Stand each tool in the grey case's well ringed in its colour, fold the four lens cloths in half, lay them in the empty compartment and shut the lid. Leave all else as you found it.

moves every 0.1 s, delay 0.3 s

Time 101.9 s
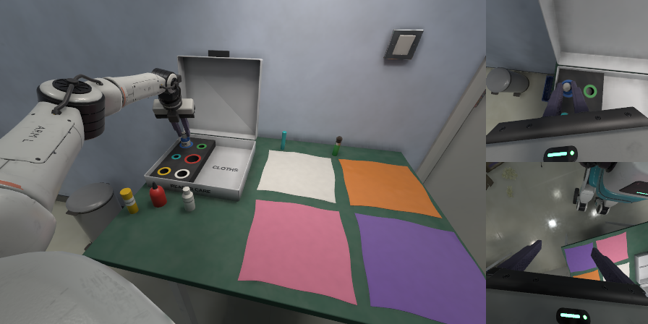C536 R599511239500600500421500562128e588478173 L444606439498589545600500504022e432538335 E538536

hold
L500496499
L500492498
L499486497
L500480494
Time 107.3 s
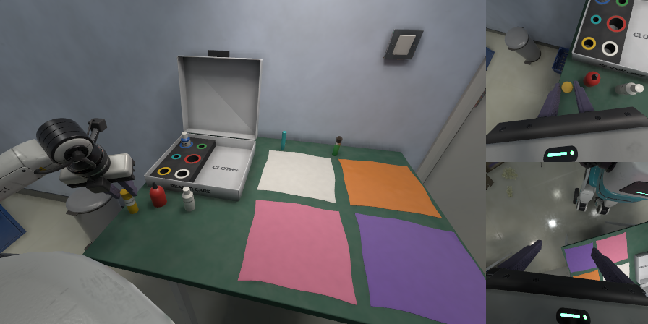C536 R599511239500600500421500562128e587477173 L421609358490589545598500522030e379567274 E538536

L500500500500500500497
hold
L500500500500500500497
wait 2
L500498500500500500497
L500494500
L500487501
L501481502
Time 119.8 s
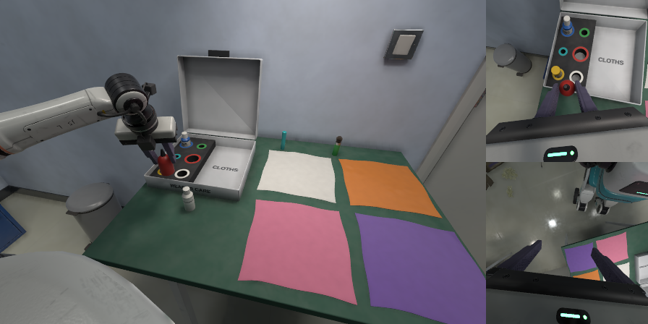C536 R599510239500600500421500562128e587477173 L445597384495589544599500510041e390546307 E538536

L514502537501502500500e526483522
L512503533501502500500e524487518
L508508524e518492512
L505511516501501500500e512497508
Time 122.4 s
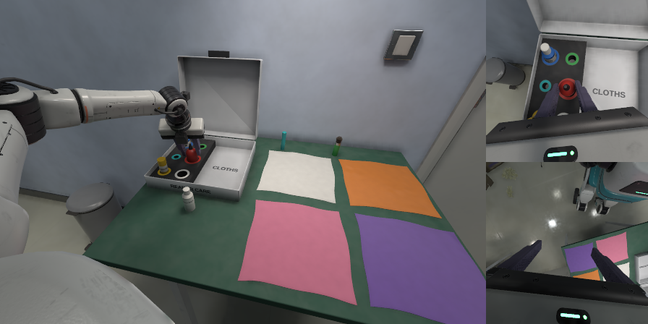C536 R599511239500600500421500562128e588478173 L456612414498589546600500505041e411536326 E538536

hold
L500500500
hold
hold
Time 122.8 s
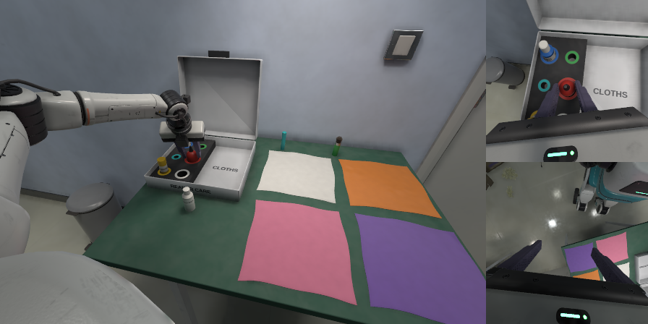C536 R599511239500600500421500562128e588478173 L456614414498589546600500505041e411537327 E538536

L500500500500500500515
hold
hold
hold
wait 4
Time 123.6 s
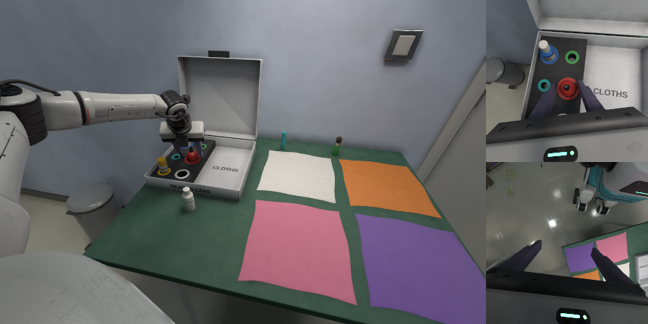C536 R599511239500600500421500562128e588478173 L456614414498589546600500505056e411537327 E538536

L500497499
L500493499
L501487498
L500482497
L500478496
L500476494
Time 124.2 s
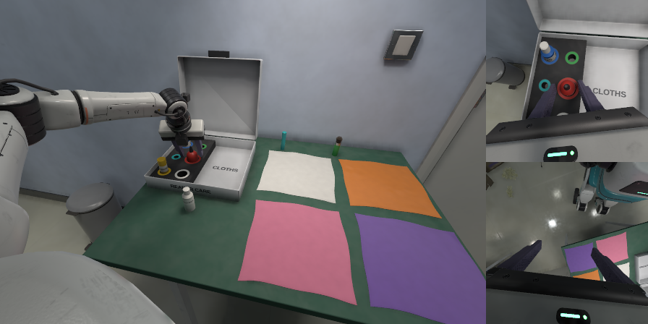C536 R599511239500600500421500562128e588478173 L456612414498589546600500504056e411536326 E538536

L501476491
L502479486500500500497
L503486477
L504491468
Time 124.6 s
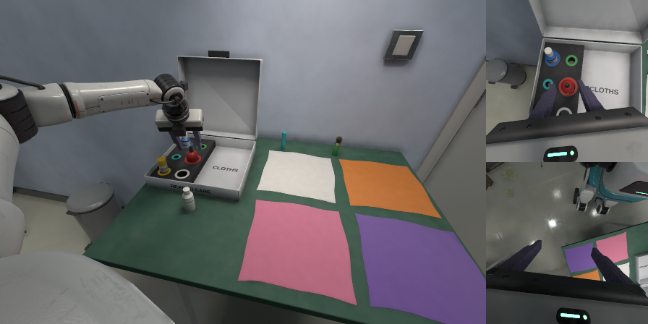C536 R599511239500600500421500562128e588478173 L456602412498589546600500504056e409535325 E538536

L505495461499500500500
L506498457499500500497
L506500455
L506500454499500500497
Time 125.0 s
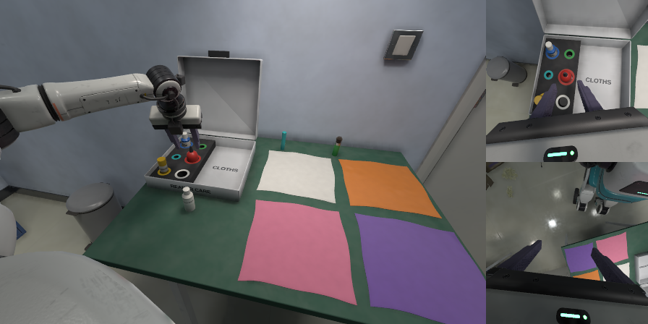C536 R599511239500600500421500562128e588478173 L457596400498589546600500504053e403536321 E538536

L506500454
L506500455499500500497
L505502459
L504505465
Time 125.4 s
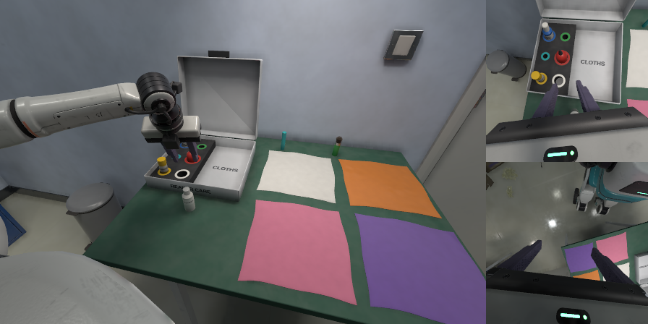C536 R599511239500600500421500562128e588478173 L460596380498589546600500504047e396540314 E538536

L504509475
L503513485
L501517493
L500519498
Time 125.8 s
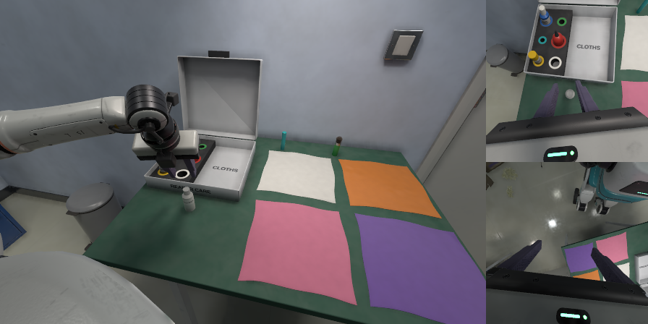C536 R599511239500600500421500562128e588478173 L462597364498589546600500504044e392543310 E538536

L500518499
L500514500
L500510500
L500506500
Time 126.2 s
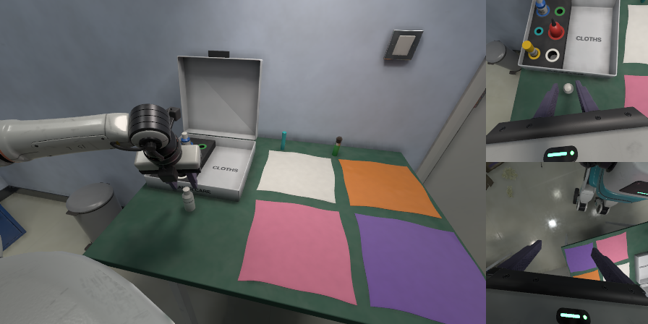C536 R599511239500600500421500562128e588478173 L462604361498589545600500504044e392544310 E538536

L500503500
hold
hold
hold
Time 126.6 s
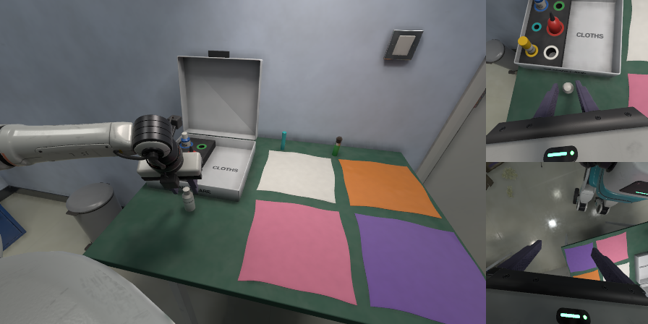C536 R599511239500600500421500562128e588478173 L462608361498589545600500504044e392544310 E538536

L500500500500500500497
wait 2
L500500500500500500497
hold
L500500500500500500497
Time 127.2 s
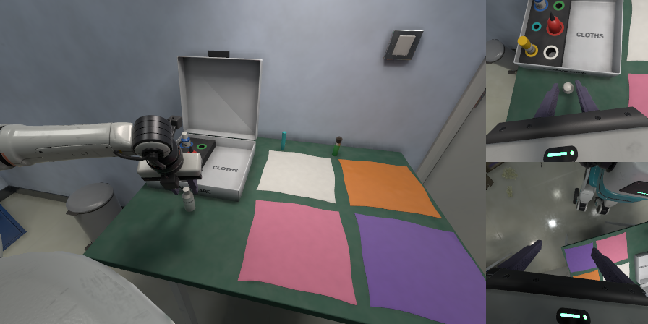C536 R599511239500600500421500562128e588478173 L462608361498589545600500504041e392544310 E538536

hold
L500500500500500500497
hold
L500500500500500500497
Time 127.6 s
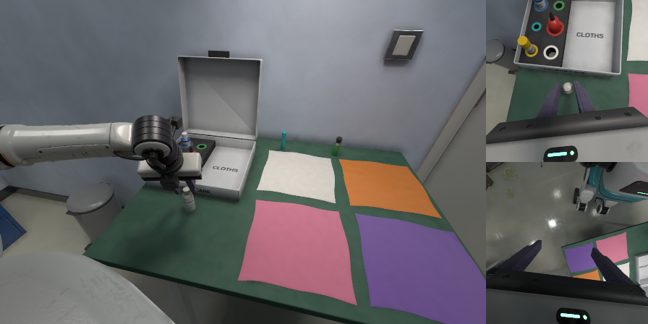C536 R599511239500600500421500562128e588478173 L462608361498589545600500504035e392544310 E538536

hold
L500500500500500500497
hold
L500500500500500500497
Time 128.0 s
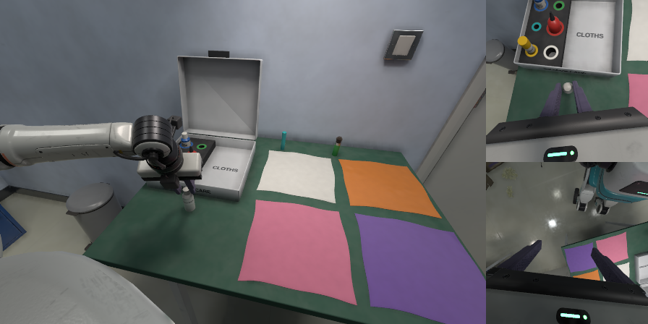C536 R599511239500600500421500562128e588478173 L462608361498589545600500504029e392544310 E538536

hold
L500500500500500500497
hold
L500500500500500500497
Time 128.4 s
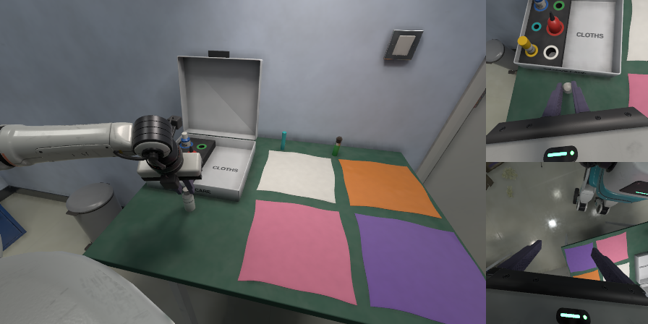C536 R599511239500600500421500562128e588478173 L462608361498589545600500504023e392544310 E538536

hold
L500500500500500500497
hold
L500500500500500500497
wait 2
L500497500
L500493500
L500487500
L500482501
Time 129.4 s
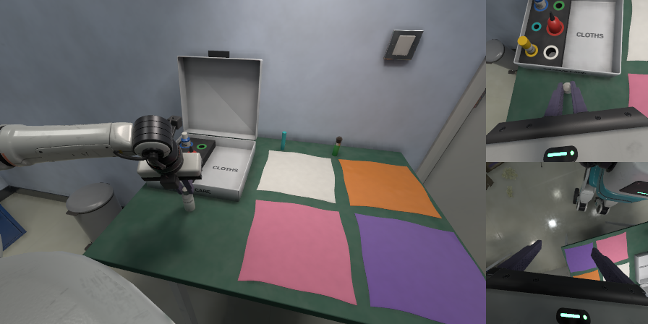C536 R599511239500600500421500562128e588478173 L462608361498589545600500504018e392544310 E538536

L500477501
L500474502
L499475504
L497479508
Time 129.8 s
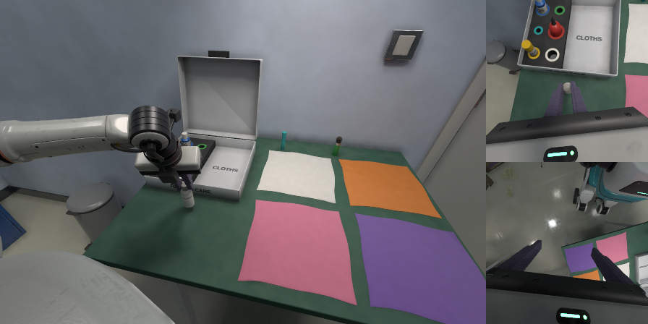C536 R599511239500600500421500562128e588478173 L462603361498589545600500504018e392544309 E538536

L494485516
L491491523
L489496529
L488499532
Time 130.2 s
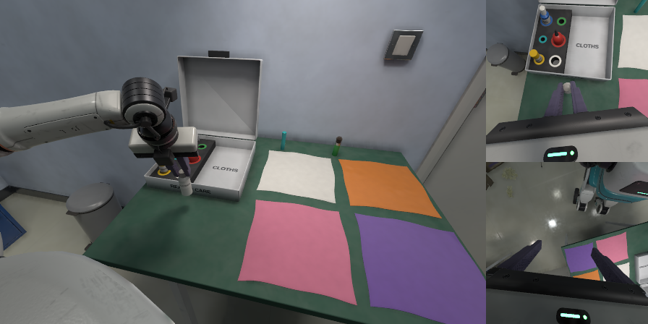C536 R599511239500600500421500562128e588478173 L462593363498589545600500504018e392543310 E538536

L488500533
L488500533
L488501530
L490503526
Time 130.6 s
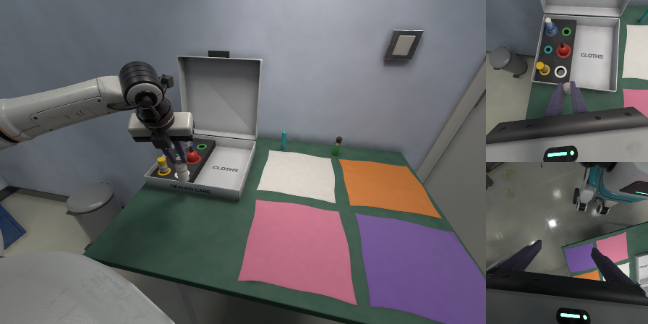C536 R599511239500600500421500562128e588478173 L457590375498589545600500504018e393542311 E538536

L493507519
L495510512
L498511506
L499510503
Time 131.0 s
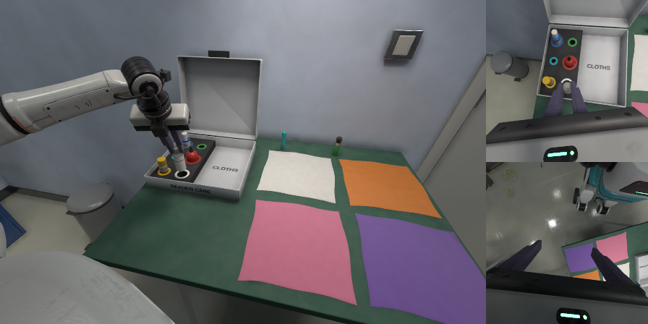C536 R599511239500600500421500562128e588478173 L452591388498589545600500504018e395541313 E538536

L500507501
L500505501
hold
hold
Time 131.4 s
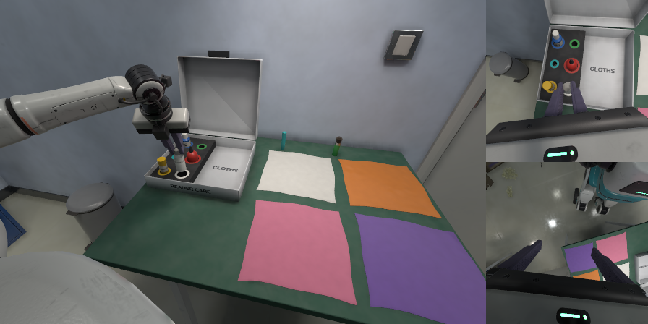C536 R599511239500600500421500562128e588478173 L451595392498589545600500504018e395541313 E538536

hold
L500500499
L500501499
L500503499
L500506500
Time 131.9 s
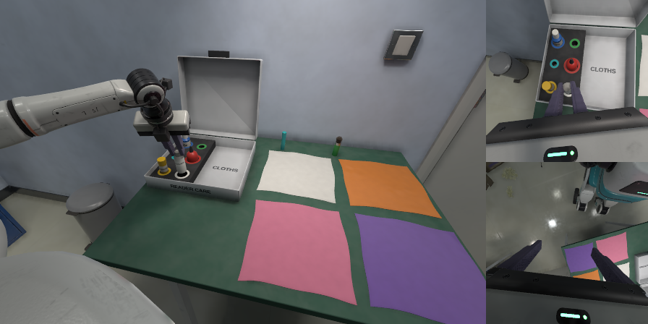C536 R599511239500600500421500562128e588478173 L451597392498589545600500504018e395541313 E538536

L500507500
L500508500
L500509500
L499510500
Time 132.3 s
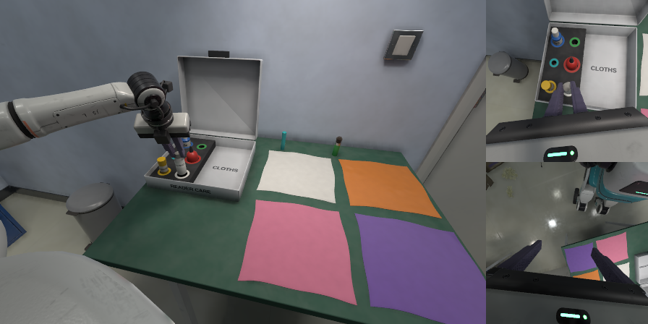C536 R599511239500600500421500562128e588478173 L451599392498589545600500504018e395542313 E538536

L500510500
L500510499
L500509500
L500508500
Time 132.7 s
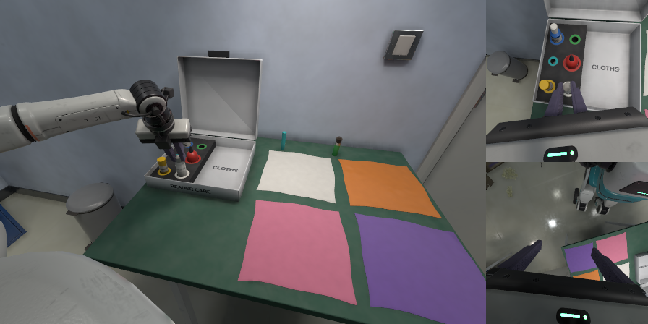C536 R599511239500600500421500562128e588478173 L451603392498589545600500504018e395542313 E538536

L500506500
hold
L500501500
hold
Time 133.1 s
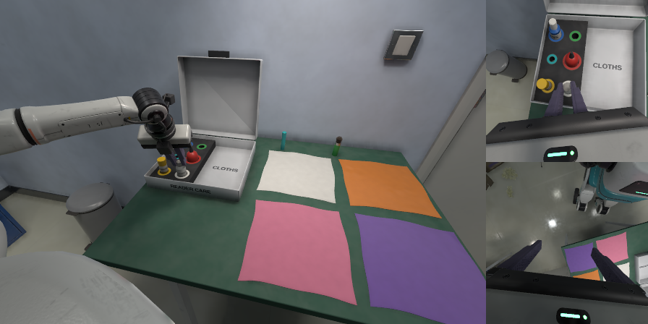C536 R599511239500600500421500562128e588478173 L451607392498589545600500504018e395542313 E538536

L500500500
hold
L500499500500500500522
hold
L500500500
hold
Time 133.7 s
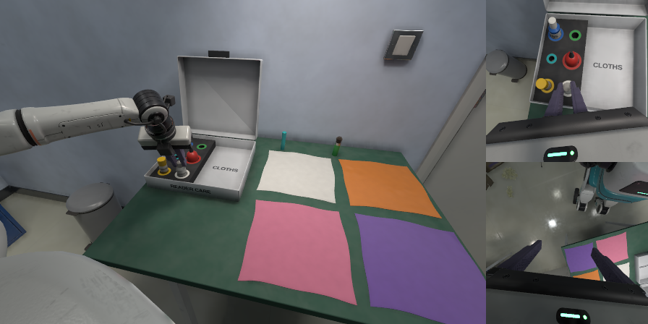C536 R599511239500600500421500562128e588478173 L451607392498589545600500504018e395542313 E538536

hold
hold
L500497500
L500493499
L501486499
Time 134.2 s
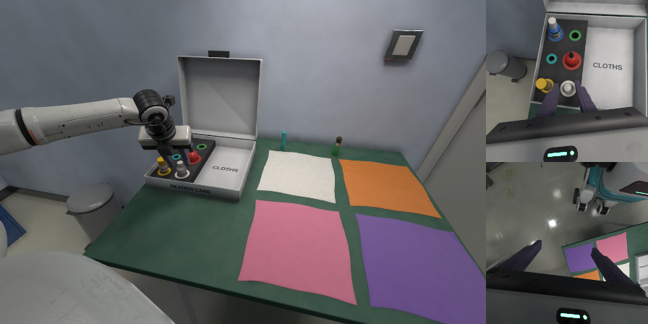C536 R599511239500600500421500562128e588478173 L451607392498589545600500504040e395542313 E538536

L501481498
L501476498
L501474498
L501475498
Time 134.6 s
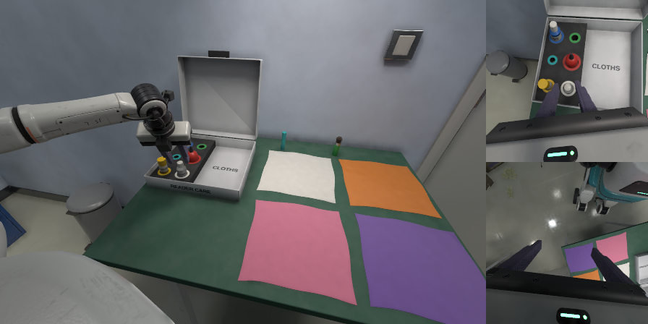C536 R599511239500600500421500562128e588478173 L451603391498589545600500504040e395542313 E538536

L501479498
L500485499
L500490499
hold
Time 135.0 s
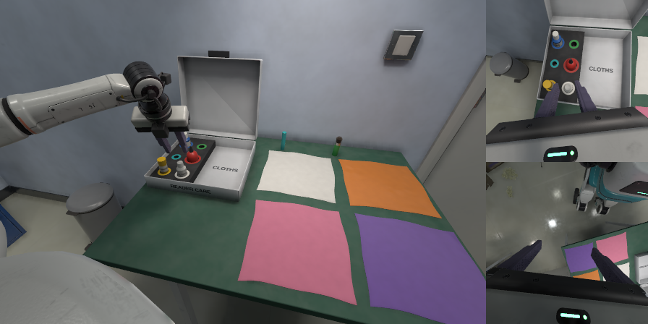C536 R599511239500600500421500562128e588478173 L452592390498589545600500504040e395541313 E538536

hold
hold
B504500500
B516500500
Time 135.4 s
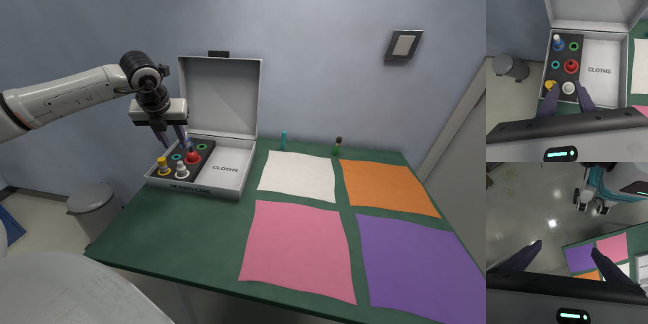C536 R599511239500600500421500562128e588478173 L452588390498589545600500504040e395541313 E538536

B532500500
B544500500
B548500500
B543500500
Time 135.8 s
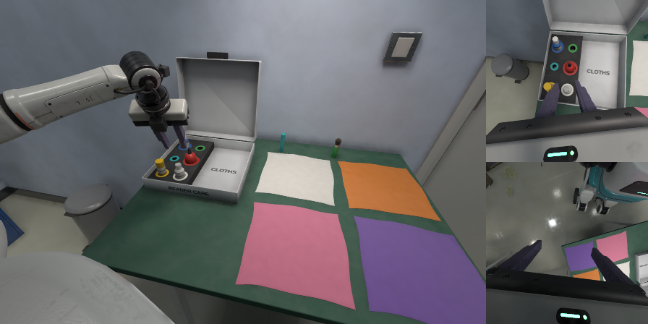C535 R599511239501600500421500562128e587478172 L452588390498589546600500504040e394541313 E538536

B530500500
B514500499
B503500491
L499498499 B502500476
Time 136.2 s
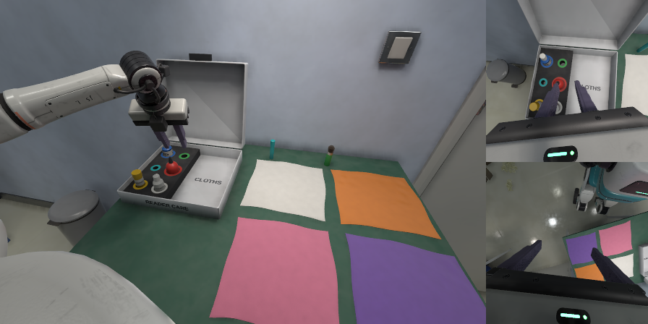C536 R599511239500600500421500562128e586477171 L451589390498589545600500504040e394541312 E538536

L501499500 B506500459
R502501501 L503500501 B511499445
R502501500 L503500501 B513499438
R501500498 B513499438
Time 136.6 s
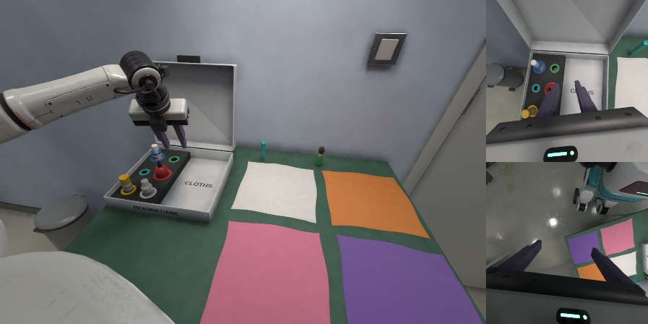C536 R599511239501600500421500562128e588478175 L452588390498589545600500504040e394541312 E538536

B511500444
B509500455
R499500501 B506500471
L498500500
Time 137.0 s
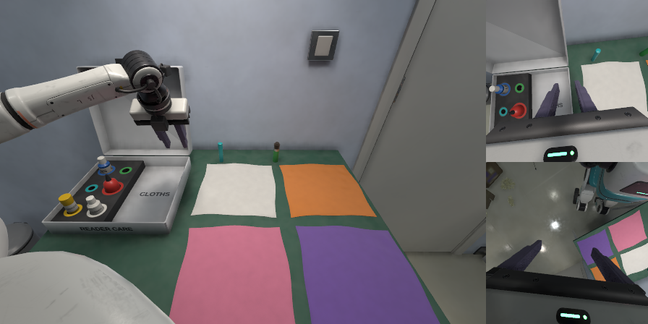C536 R599511239500600500421500562128e588478174 L452588390498589545600500504040e393541311 E538536

R499500501 L497500499
hold
L500500500
hold
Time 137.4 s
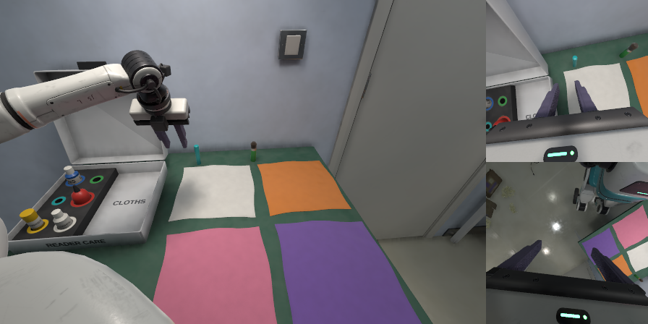C536 R599511239500600500421500562128e587478173 L452588390497589545600501505040e395541314 E538536

hold
hold
L501501503
L503502507
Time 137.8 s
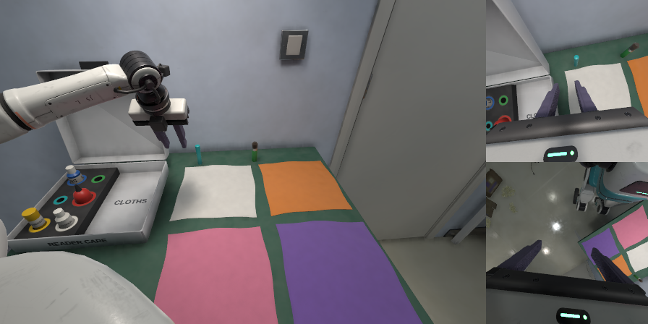C536 R599511239500600500421500562128e588478173 L452588390498589545600500504040e395541313 E538536

L506505514
L508507520
L510508525500501500500
L511509527
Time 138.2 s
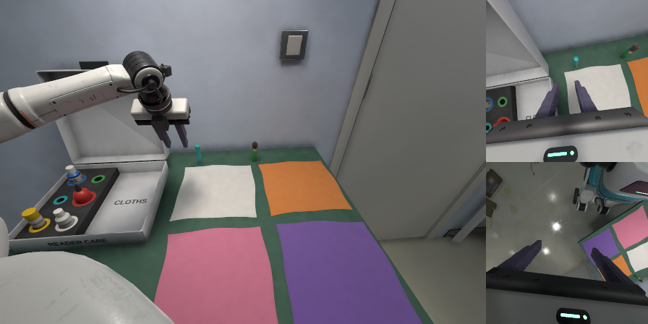C536 R599511239500600500421500562128e588478173 L453589392498589545600500504040e396540314 E538536

L511509528
L511509528501501500500
L510510527
L508511523
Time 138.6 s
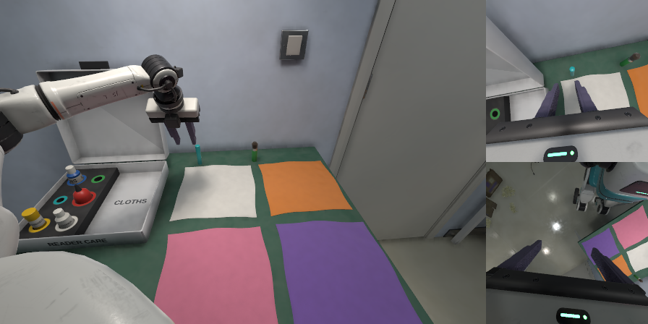C536 R599511239500600500421500562128e588478173 L457593403498589545600500504040e403538321 E538536

L506513517
L504515512
L501518507
L500518504
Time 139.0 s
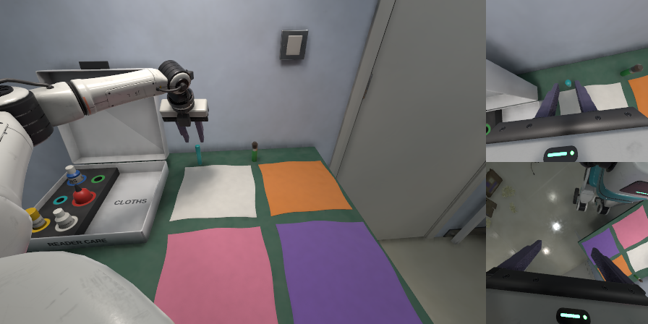C536 R599511239500600500421500562128e588478173 L461598414498589545600500503040e412538327 E538536

L500516502
L500514502
L500510502
L500506501e501498500
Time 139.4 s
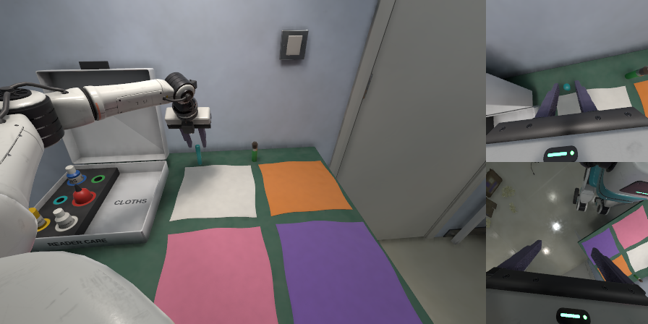C536 R599511239500600500421500562128e588478173 L462605417499589545600500503040e415539329 E538536

hold
L500500500
hold
hold
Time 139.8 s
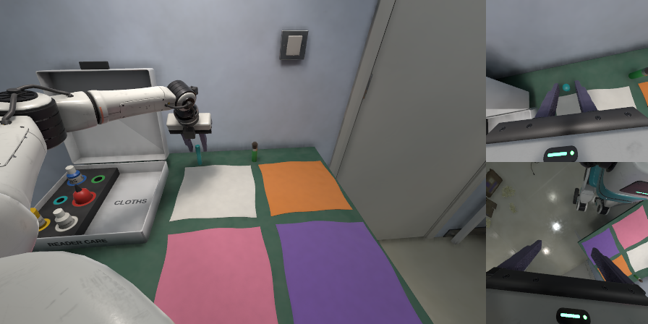C536 R599511239500600500421500562128e588478173 L462609418498589545600500503040e416540329 E538536

L499500500500501500497
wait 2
L500500500500500500497
hold
L499500500500499500497
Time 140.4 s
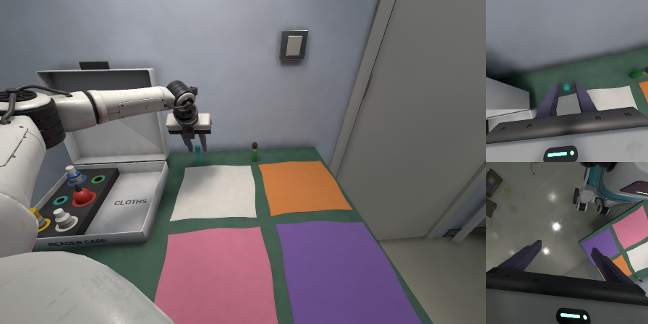C536 R599511239500600500421500562128e588478173 L461609418499589546600500502037e415540329 E538536

hold
L500500500500500500497
hold
L500500500500500500497
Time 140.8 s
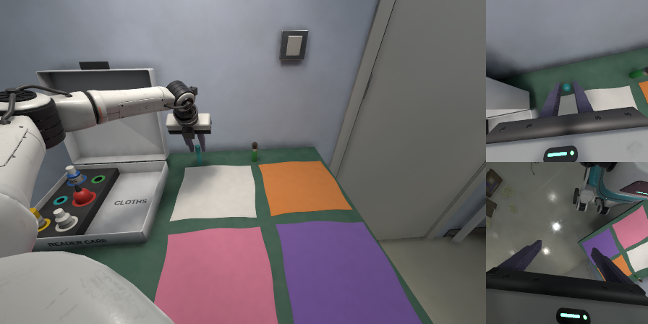C536 R599511239500600500421500562128e588478173 L461609418499589546600500502031e415540329 E538536

hold
L500500500500500500497
hold
L500500500500500500497
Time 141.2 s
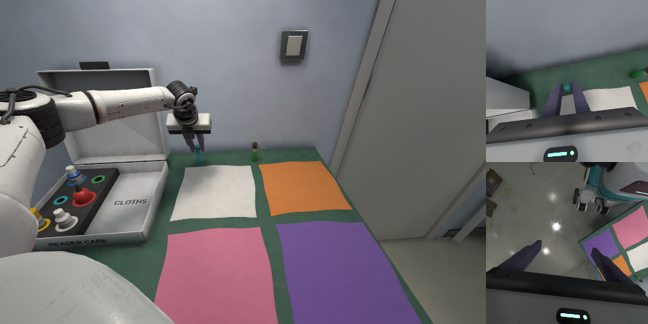C536 R599511239500600500421500562128e588478173 L461609418499589546600500502025e415540329 E538536

hold
L500500500500500500497
hold
L500500500500500500497
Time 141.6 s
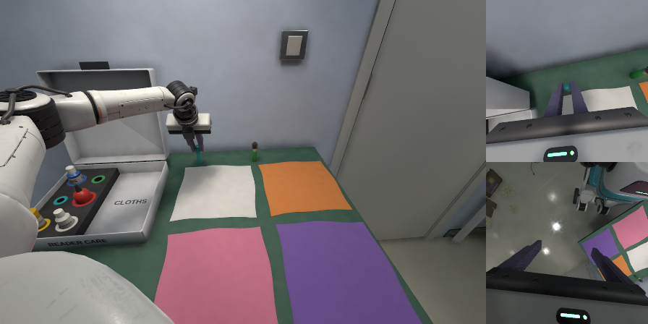C536 R599511239500600500421500562128e588478173 L461609418499589546600500502019e415540329 E538536

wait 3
L501497499
L501493498
L500486496
L499481493
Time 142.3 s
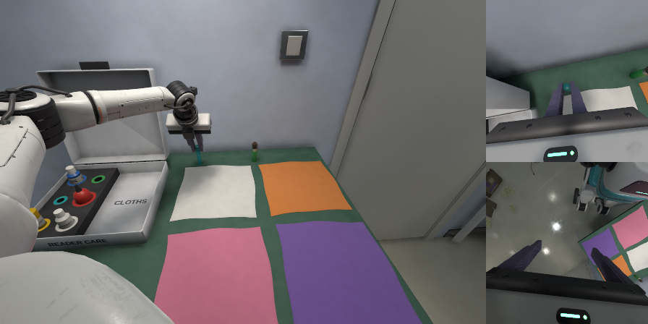C536 R599511239500600500421500562128e588478173 L461609418499589545600500502017e415540329 E538536

L498477490
L495475486500499500500
L490477480500497500500
L484479475499495500500
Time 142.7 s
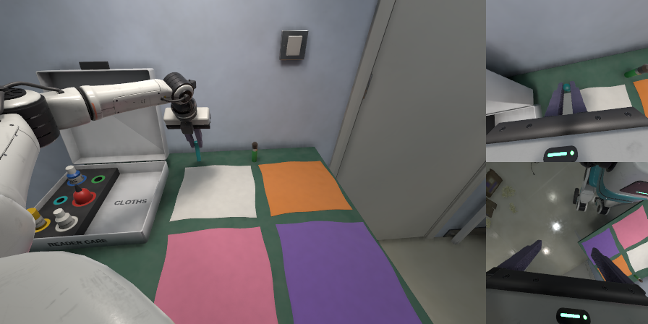C536 R599511239500600500421500562128e588478173 L461603415499589546600500502017e413539328 E538536

L480481471499494500500
L477482468500494500500
L476483466500494500500
L476483466499494500500
